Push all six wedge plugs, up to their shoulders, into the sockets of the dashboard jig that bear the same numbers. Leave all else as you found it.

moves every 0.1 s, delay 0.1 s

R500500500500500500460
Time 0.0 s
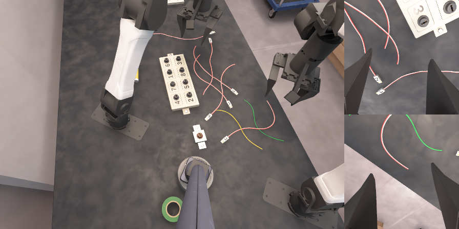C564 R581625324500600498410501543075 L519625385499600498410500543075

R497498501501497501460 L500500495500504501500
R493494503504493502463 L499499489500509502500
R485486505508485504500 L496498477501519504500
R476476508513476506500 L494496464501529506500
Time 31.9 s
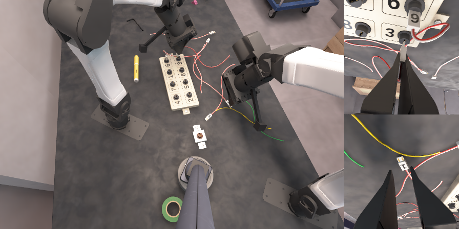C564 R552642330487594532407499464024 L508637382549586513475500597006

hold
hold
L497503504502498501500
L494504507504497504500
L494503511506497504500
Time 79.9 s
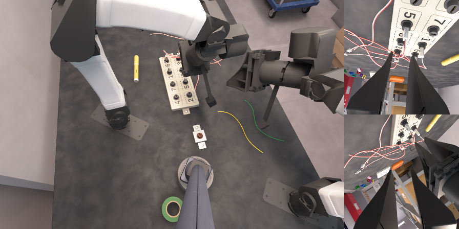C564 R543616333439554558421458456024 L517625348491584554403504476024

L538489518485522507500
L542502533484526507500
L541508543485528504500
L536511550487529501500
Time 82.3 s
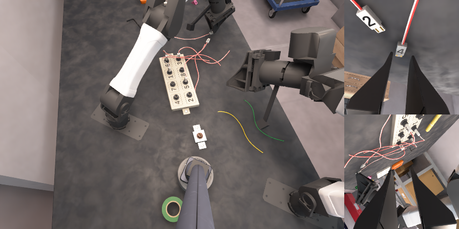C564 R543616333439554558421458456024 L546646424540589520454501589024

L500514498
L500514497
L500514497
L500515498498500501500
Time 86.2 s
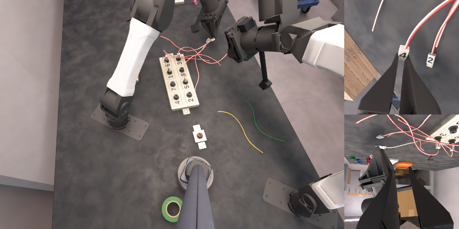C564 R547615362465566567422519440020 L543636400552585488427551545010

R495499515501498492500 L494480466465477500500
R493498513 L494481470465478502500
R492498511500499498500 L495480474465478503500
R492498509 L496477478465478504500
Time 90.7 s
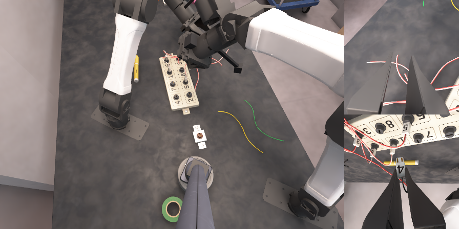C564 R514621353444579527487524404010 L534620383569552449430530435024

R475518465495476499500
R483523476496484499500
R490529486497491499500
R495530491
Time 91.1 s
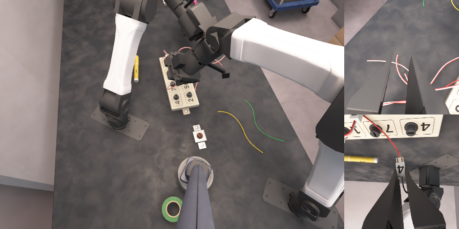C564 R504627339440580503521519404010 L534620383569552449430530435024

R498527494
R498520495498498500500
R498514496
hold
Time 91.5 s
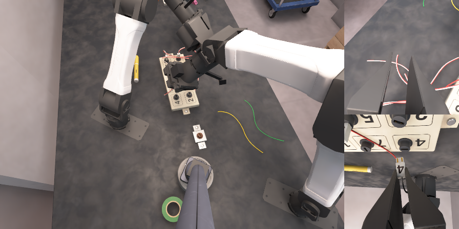C564 R503634337440580501522518404010 L534620383569552449430530435024

hold
hold
R499509497498499501500
R499512497498499502500
R499516496497499502500
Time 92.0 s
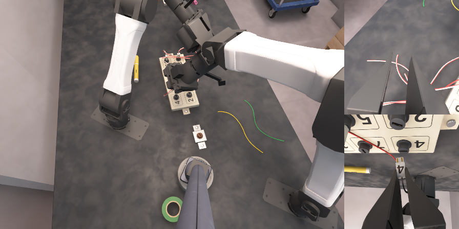C564 R503634337439580501522518404010 L534620383569552449430530435024

R499516497
R500512499
R502512499498500499500
hold
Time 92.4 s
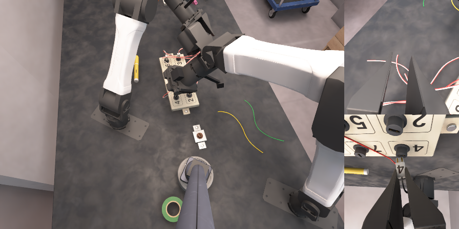C564 R502637337437578500522518404010 L534620383569552449430530435024

hold
R501504499493500495500
R500497501490501493500
R501493501497501496500
R504492500507500500500
R506495500508500501500
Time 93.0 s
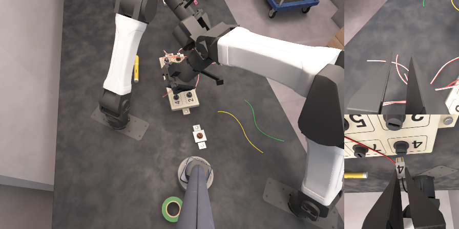C564 R502635337441581495523511403010 L534620383569552449430530435024

hold
R499494500
hold
hold
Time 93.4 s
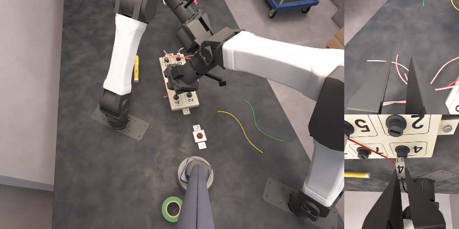C564 R504636337442581500523516404010 L534620383569552449430530435024

R498495499502501502500
R497497498502502502500
R497500498
R497502500
R499501500501501501500
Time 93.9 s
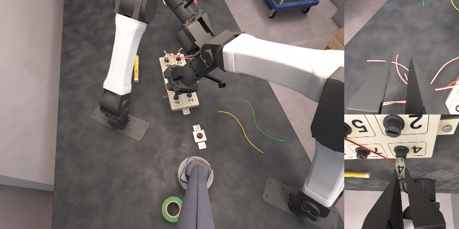C564 R503636337441580501521516404010 L534620383569552449430530435024

hold
hold
hold
R500507494497502499500
R499513489494504499500
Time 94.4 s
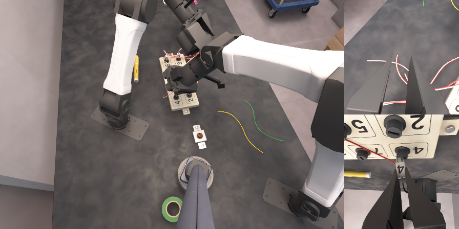C564 R503637337440580502520517404010 L534620383569552449430530435024

R495512488493502501500
R492510486494499502500
R490510480494496503500
R491511475492496502500
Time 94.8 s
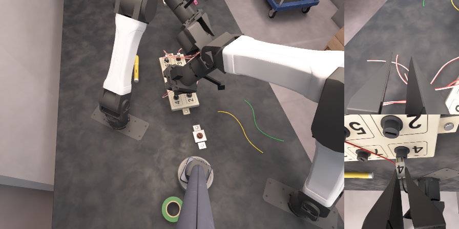C564 R502637337439579502516515402010 L534620383569552449430530435024

R503519472489498496500
R515526470486500490500
R519528472481501488500
R520528475477502485500
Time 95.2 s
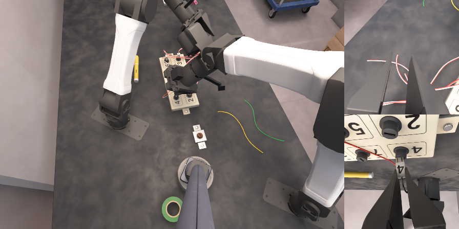C564 R503637336439579503516515402010 L534620383569552449430530435024

R520530481475502484500
R521532484476502484500
hold
R521532482
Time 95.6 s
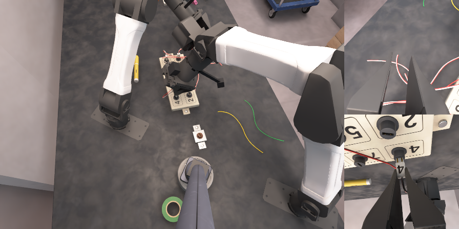C564 R503637337444583492517501401010 L534620383569552449430530435024

hold
R520532482
R521534482
R525542482487503486500
R529550481487503483500
R532555479486503481500
R535559476485503479500
R538563475484503478500
R541566474483503477500
R543569472482503475500
R545571471482503474500
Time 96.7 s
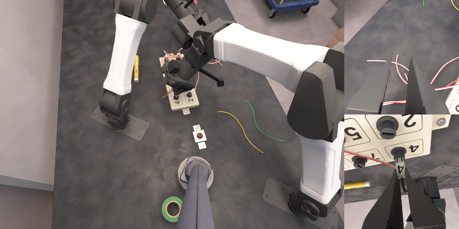C564 R504638337445583489517499401010 L534620383569552449430530435024

R546573470
R547574469481504473500
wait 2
R528547482488503484500
R510522493493502495500
R501506498497501501500
R494494503500501504500
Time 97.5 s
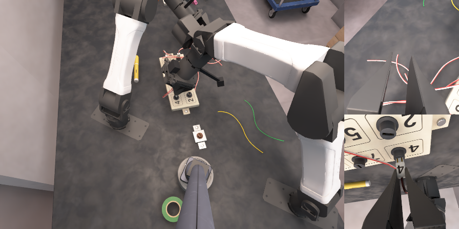C564 R503637337444582489517499401010 L534620383569552449430530435024

R493492503501500504500
R494492504501500504500
hold
hold
R507508500499499496500
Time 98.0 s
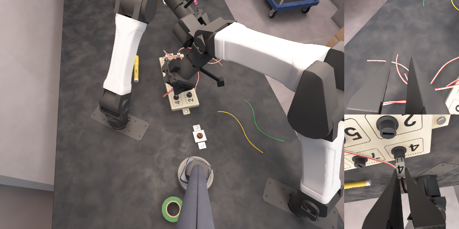C564 R503637337443581489516498401010 L534620383569552449430530435024

R520520498497499490500
R525523497496500487500
R528525497495502486500
R531528496494504485500
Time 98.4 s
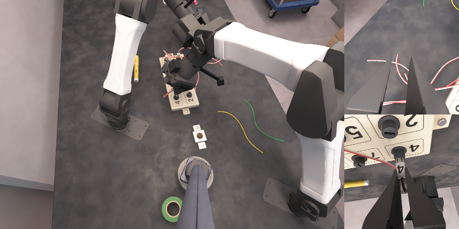C564 R504637337444582488519499402010 L534620383569552449430530435024

R532531495494504484500
R528532493493503485500
R524534490492502486500
R524533490
R524533490
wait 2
R527542486491502484500
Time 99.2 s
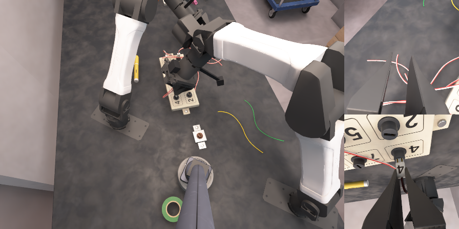C564 R504638337444582488519498402010 L534620383569552449430530435024

R529551483490501482500
R533555481489501480500
R537558479487502478500
R539562477487502476500
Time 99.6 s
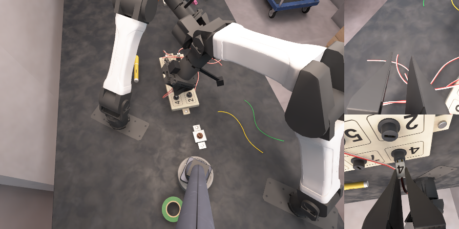C564 R504638337445582487520498402010 L534620383569552449430530435024

R541564476486502475500
R544564476486502475500
R545566473485502474500
R546568472485502473500
R548569472484502472500
hold
hold
R521529489494501489500
R498494503502500502500
R494487505503500504500
R496488506503500504500
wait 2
R497492503502500502510 L499507502505503503500
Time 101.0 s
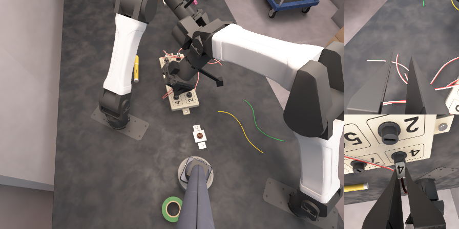C564 R503638337444582487520498402010 L534620383569552449430530435024

R498495502 L500512502510507504500
R500497502501500501500 L501519505519512506500
R503497501500500500500 L503525506525516508500
R506491501 L504527511531519509500
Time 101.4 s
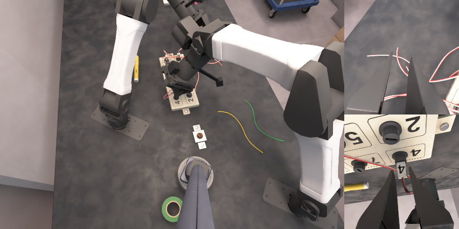C564 R503639337443582487520498402020 L534622383565558451426533442024

R509482503 L504526517533520509500
R513468505 L504524523534520510500
R517456507 L504522528534520512500
R522450512502502502500 L506519533534519513500
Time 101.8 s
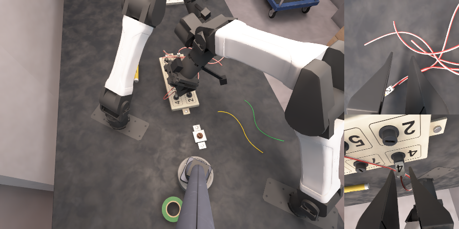C564 R507635338445582486519496402020 L535632389543585470410540483024

R528451517502505503500 L508517536534519513500
R537460524503509503500 L510516538532518514500
R545469529503512503500 L511516538530516515500
R550476531504514503500 L510513532523512512500
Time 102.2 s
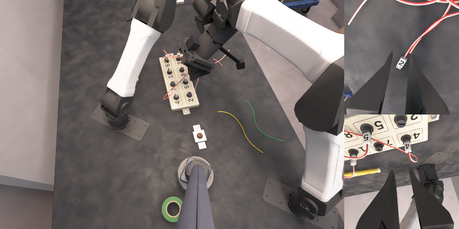C564 R515622343444582489515497401020 L537638401526597500405526517024

R549478530504513503500 L507510522516508509500
R540479522504510503500 L505507511508505505500
R528482513503507502500 L503505505
R516486507 L503503502
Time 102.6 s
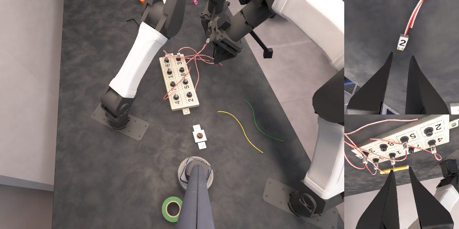C564 R535616355442581503496500400020 L540641412513596525406503535024

hold
hold
hold
L501512500499502501500
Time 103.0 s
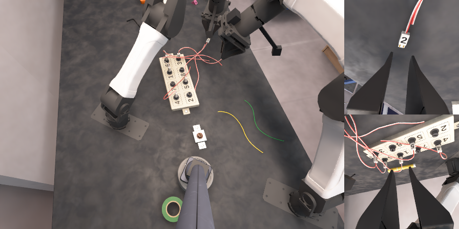C564 R540614357442581506492501400020 L541641412513596526406503535024

L501519501499504501500
L501523500
L500522497498503501500
L500519497
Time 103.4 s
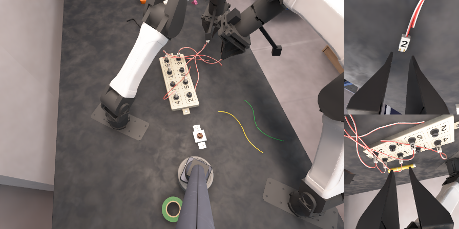C564 R540614357442581506492501400020 L541645413514596526407503538024

L500516497498501502500
L499515498
L498515499
L500513498499500501500
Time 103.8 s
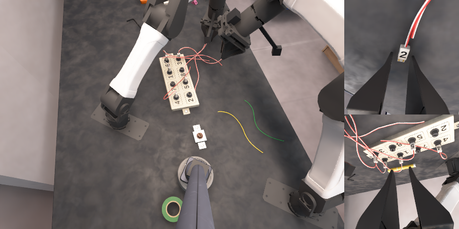C564 R540614357442581506492501400020 L541648413513596525408503538024

hold
hold
R499493498500504500497 L499514499498500501476
R500494497498509499500
R501496496495517497500
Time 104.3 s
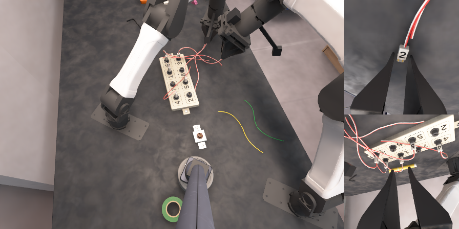C564 R539614357442581506491501400018 L540648413513596525408503538019

R501499493491523495500 L500512498499500501500
R499501492490528494500 L500510498
R498500492491531494500 L500506499
R497500494492533495500 L500497499500500499500
